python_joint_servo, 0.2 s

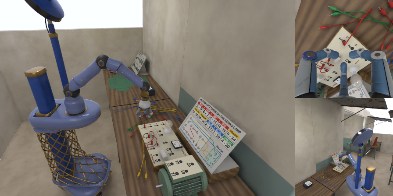R joints -1 43 -4 84 4 53 -32, 595 -15 165, 0 0 -100, 88 47 0, 29, tips 0 -22 133, 19 11 133, -19 11 133. Torso joints 585. Base. Camera 641 -1081 909, -2 88 -48, 100 3 1
arm.servo_j([-0.023, 0.758, -0.076, 1.470, 0.063, 0.918, -0.564])
arm.gripper.move(0.029)
arm.move_thumb(0.000, -0.022, 0.133)
arm.move_index(0.019, 0.011, 0.133)
arm.move_middle(-0.019, 0.011, 0.133)
torso.move(0.585)
base.move(0.000, 0.000, 0.000)

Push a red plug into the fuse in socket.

arm.servo_j([-0.023, 0.755, -0.076, 1.466, 0.062, 0.928, -0.564])
